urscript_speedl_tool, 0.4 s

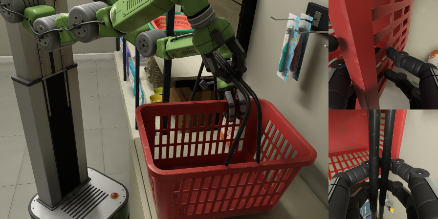R 183 310 695, 57 82 2, 79 -56 24, 0, tips 18 -7 146, 18 2 146, -18 3 146, -18 -6 146. L 251 524 843, 26 84 -48, -14 52 84, 4, tips 18 11 147, 18 -9 146, -18 -10 146, -18 9 146. Camera 1604, 2 52 86, 100 -5 0

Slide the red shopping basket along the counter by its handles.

speedl(in_tool([-0.003, 0.011, -0.005, 0.00, 0.00, 0.00]), a=5) # right
rq_move(255) # right
set_thumb([0.000, 0.002, -0.002]) # right
set_index([0.000, -0.002, -0.004]) # right
set_middle([0.000, -0.002, -0.002]) # right
set_ring([0.000, 0.002, -0.003]) # right
speedl(in_tool([-0.004, -0.005, -0.018, 0.00, 0.00, 0.00]), a=5) # left
rq_move(163) # left
set_thumb([0.000, 0.053, 0.001]) # left
set_index([0.000, -0.058, 0.001]) # left
set_middle([0.000, -0.051, 0.001]) # left
set_ring([0.000, 0.056, 0.004]) # left
